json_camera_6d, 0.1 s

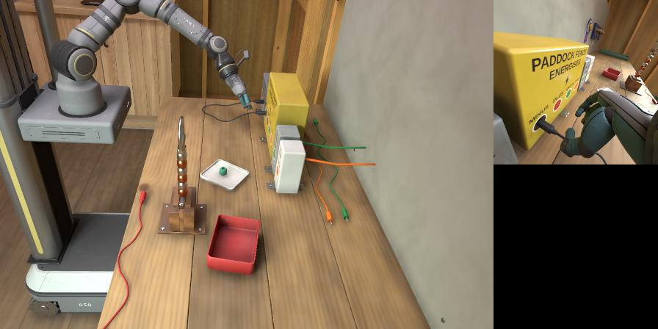R 12 -193 1229, 45 68 58, 12 59 -79, 14, tips 14 21 91, 14 58 92, 6 37 62. Base. Camera 644, 8 -81 -58
{"arm": {"position": [0.012, -0.193, 1.229], "rotation": [0.887, -0.426, -0.179, 0.125, 0.594, -0.795], "gripper": 0.014, "thumb": [0.014, 0.021, 0.091], "index": [0.014, 0.058, 0.092], "middle": [0.006, 0.037, 0.062]}, "base": [0.000, 0.000, 0.000]}

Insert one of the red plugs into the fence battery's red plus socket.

{"arm": {"position": [-0.034, -0.189, 1.162], "rotation": [0.918, -0.396, 0.036, 0.302, 0.636, -0.710], "gripper": 0.014, "thumb": [0.014, 0.020, 0.091], "index": [0.014, 0.058, 0.092], "middle": [0.006, 0.037, 0.061]}, "base": [0.000, 0.000, 0.000]}
